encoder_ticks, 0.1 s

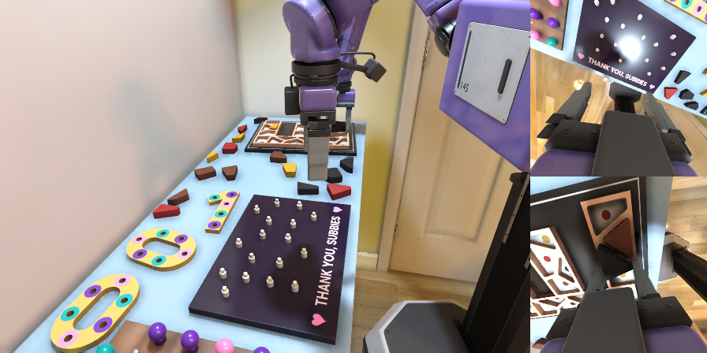R joints 147 19 -33 126 17 -20 55, 323 -452 52, 0 -1 -100, -99 16 0, 49. L joints 152 24 30 110 -19 -71 60, 461 167 233, 0 0 -100, 0 -100 0, 94. Torso joints 743. Base. Camera 505 656 473, 7 -87 -49, -100 -5 -6
3723,2265,1669,3477,2241,1818,2674,49,3780,2319,2388,3302,1834,1238,2735,94,743,0,0,2048

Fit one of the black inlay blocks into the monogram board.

3707,2277,1676,3471,2238,1834,2669,39,3780,2320,2388,3302,1834,1238,2735,94,743,0,0,2048
